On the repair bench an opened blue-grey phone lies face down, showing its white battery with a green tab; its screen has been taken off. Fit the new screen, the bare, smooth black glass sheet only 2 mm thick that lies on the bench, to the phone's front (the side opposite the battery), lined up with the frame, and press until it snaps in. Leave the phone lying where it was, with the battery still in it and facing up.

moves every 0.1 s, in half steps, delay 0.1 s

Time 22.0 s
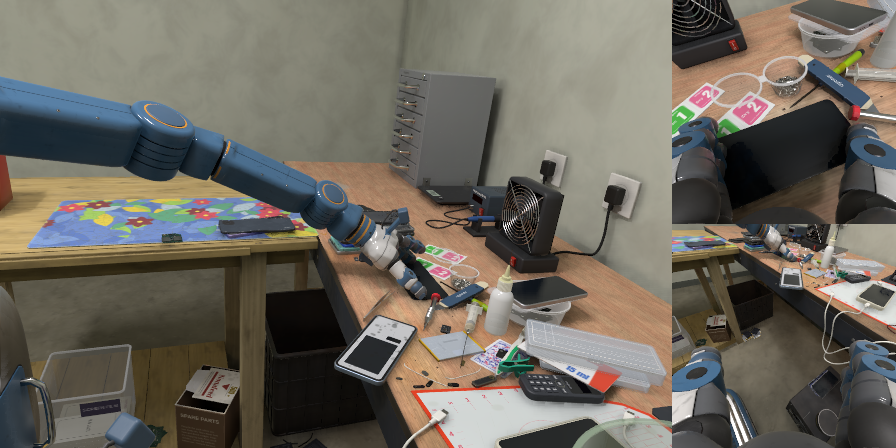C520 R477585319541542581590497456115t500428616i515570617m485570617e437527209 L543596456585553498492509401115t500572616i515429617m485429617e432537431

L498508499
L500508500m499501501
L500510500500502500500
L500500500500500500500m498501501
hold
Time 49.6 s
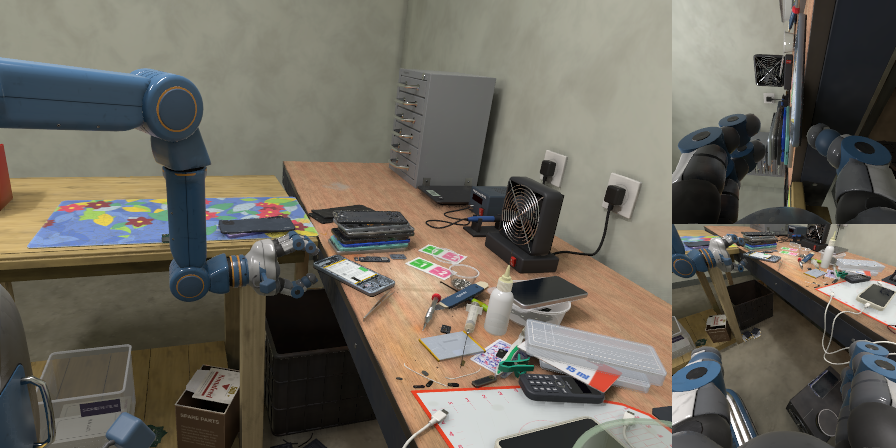C520 R477585319541542581590497456115t500428616i515570617m485570617e437527209 L490594458595502531501600491053t500540616i515464618m485465617e434512431

L501428503491504535500
L503432503491504535500
L505438504488504536500
L508444503488502536500
L508452501489500532500
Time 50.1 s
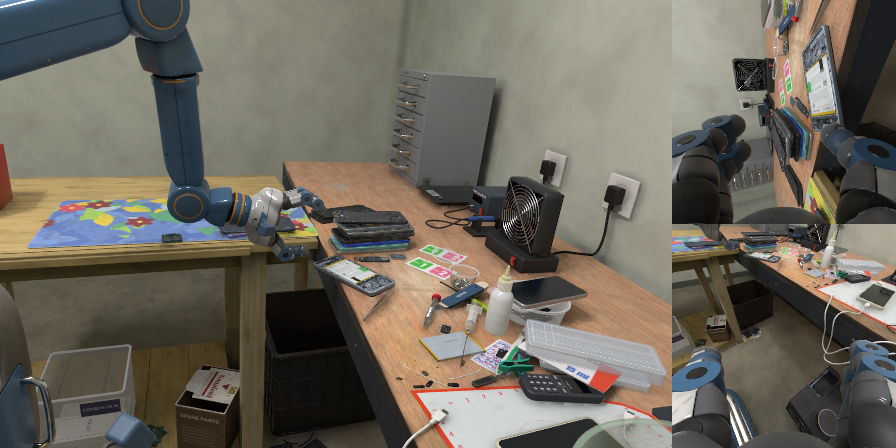C520 R477585319541542581590497456115t500428616i515570617m485570617e437527209 L490577458591533526471594483069t500547616i515455618m485455617e431485425

L506460500491500528500e482436467
L503472503493500521500
L504482501496500513500
hold
L500498500
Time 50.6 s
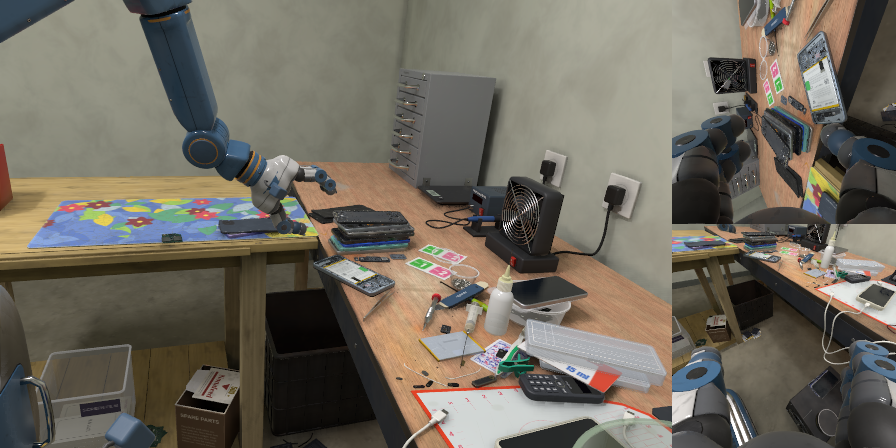C520 R477585319541542581590497456115t500428616i515570617m485570617e437527209 L491568459581554523450583476069t500547616i515455618m485455617e426469418

hold
hold
hold
hold
hold
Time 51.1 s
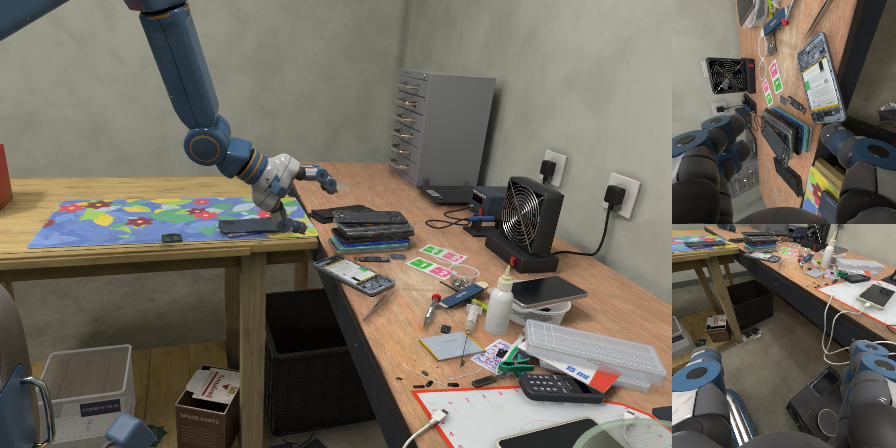C520 R477585319541542581590497456115t500428616i515570617m485570617e437527209 L492567459581555522450583476069t500547616i515455618m485455617e426469418

hold
hold
hold
hold
hold
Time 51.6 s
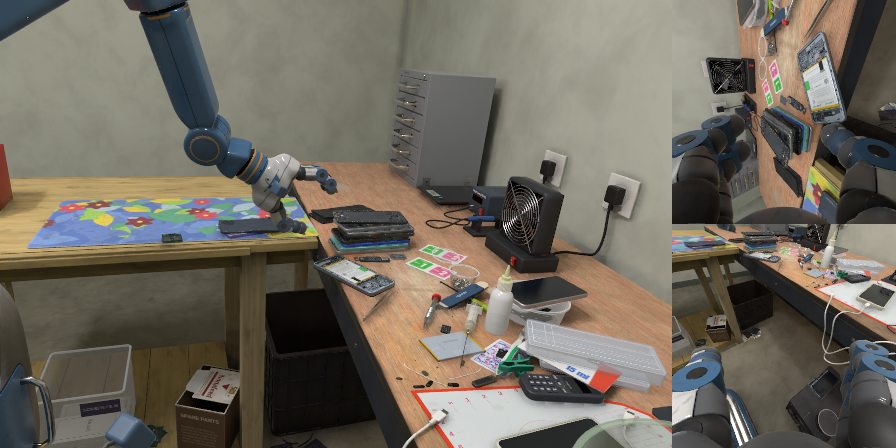C520 R477585319541542581590497456115t500428616i515570617m485570617e437527209 L492567459581555522450583476069t500547616i515455618m485455617e426469418

done
